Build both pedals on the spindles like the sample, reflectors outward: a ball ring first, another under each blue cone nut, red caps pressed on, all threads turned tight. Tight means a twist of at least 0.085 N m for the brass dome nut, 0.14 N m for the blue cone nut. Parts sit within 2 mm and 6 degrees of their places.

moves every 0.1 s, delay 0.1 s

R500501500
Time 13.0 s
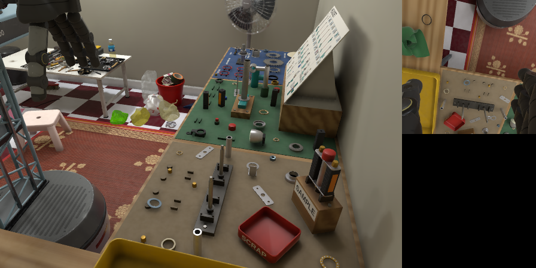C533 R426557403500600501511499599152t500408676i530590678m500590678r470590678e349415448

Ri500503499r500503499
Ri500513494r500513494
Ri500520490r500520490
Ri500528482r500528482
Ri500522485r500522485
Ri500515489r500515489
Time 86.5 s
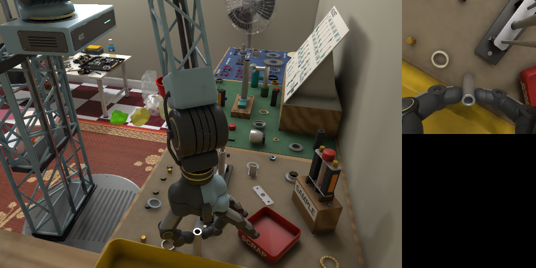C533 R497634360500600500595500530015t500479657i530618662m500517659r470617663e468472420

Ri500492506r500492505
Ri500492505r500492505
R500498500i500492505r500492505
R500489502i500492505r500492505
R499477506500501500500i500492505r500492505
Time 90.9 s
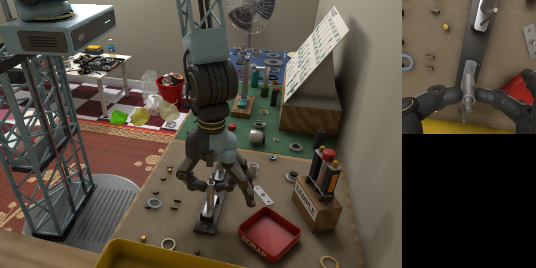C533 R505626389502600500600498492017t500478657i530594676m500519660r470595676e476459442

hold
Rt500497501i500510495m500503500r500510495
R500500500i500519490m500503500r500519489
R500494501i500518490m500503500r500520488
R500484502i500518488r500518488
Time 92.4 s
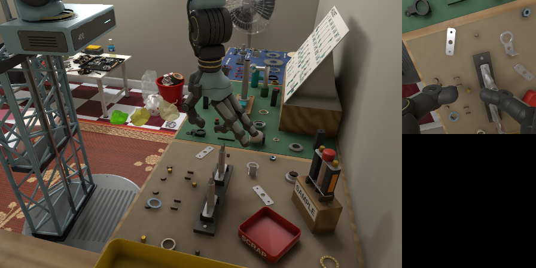C533 R504610438501600500583499444031t500472658i530622660m500526660r470624657e475439480

R499501567500520501500e498495556
R499502565500519501500e497497557
R499502563501519500500i500504496e493498554
R498501560501518500500e490498551
R499501559501518500500e488499551
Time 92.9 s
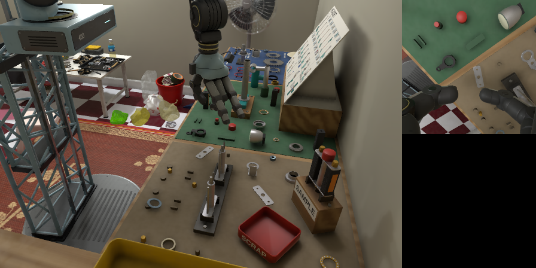C533 R503610472501600500557499418031t500471658i530622660m500526660r470624657e473437507

R500501559501517501500e487500550
R499501557501517501500e485502550
R499501556500517500500
R499501557500517500500i500505496
R499502558500517500500
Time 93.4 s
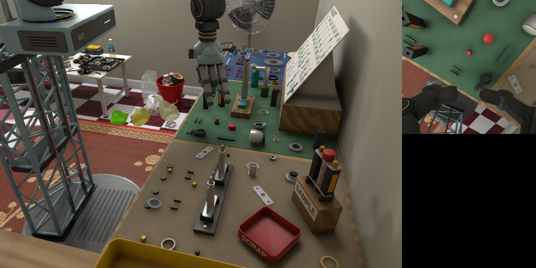C533 R503610502500600500527499404031t500471658i530622660m500526660r470624657e466438534

R499503559501518500500i500503497
R499507560501518500500e477511548
R499519551500515500500
R500531540500512500500
R500533522501507500500
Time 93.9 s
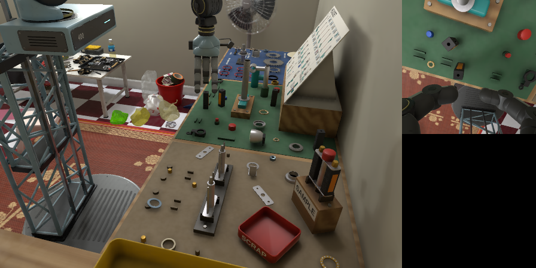C533 R502615531500600499497499400031t500471658i530625656m500526660r470624657e455444560

R500525507
R500513501
R500505500
R500501499500500500500
hold
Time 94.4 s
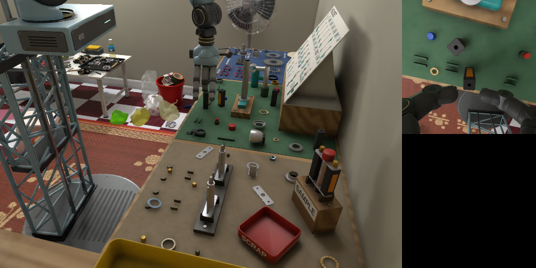C533 R502624536500600500493500400031t500471658i530625656m500526660r470624657e460451563

hold
R500513499
R500524499500499500500e515515498
R500527499e516517497
R501521500e513512496
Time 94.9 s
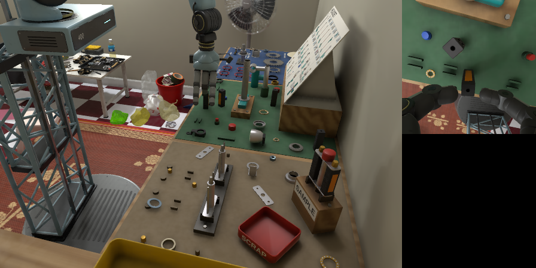C533 R502630535499600500494500400031t500471658i530625656m500526660r470624657e464455562

R500512500e507506497
R500504500e502500499
Re499498500
Rt500502500m500498500
Rt500505500m500495500
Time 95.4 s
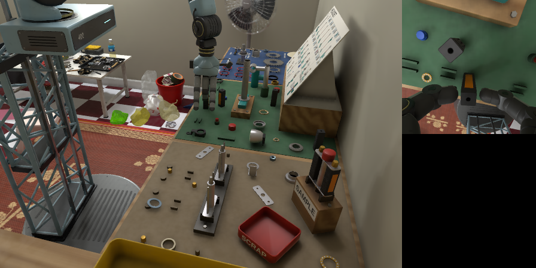C533 R502634535499600500494500400031t500471658i530625656m500526660r470624657e467459562

hold
Rt500504500m500495500
Rt500503500m500495500
Rt500503500m500495500
Rt500498500m500499500
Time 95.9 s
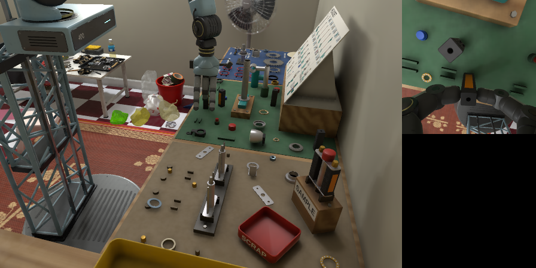C533 R503634535499600500494500400020t500476658i530625656m500520660r470624657e467459561

Rt500500499i500498502m500498498r500499501
Rt500502498i500493506m500495497r500495504
Rt500504497m500493496r500493506
Rt500504498i500492506m500494497r500492506
Rt500505499i500492506m500493498r500492506
Ri500492506r500492506
